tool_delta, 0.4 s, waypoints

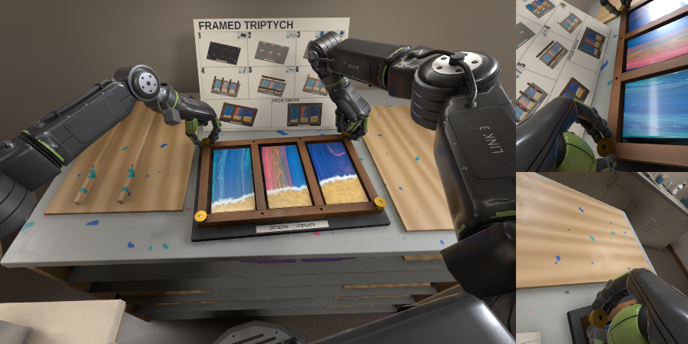R 247 442 518, 0 100 0, 78 0 -63, 19, tips 16 30 124, 24 64 125, 6 65 126, -10 42 56, -22 42 51. L -141 441 480, -1 100 1, -80 0 -59, 20, tips 15 -29 124, 24 -63 125, 7 -65 125, -11 -43 56, -22 -42 51. Base. Head -16 50. Camera 494, 0 77 64, 100 0 0

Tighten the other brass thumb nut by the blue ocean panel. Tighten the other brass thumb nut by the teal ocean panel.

R500499500500500427506t499496500i500502500m500503500r501500500l501499500 L500499501500500429506t500503500i500496500m500497500r500500501l501501501 B500500500 E501500
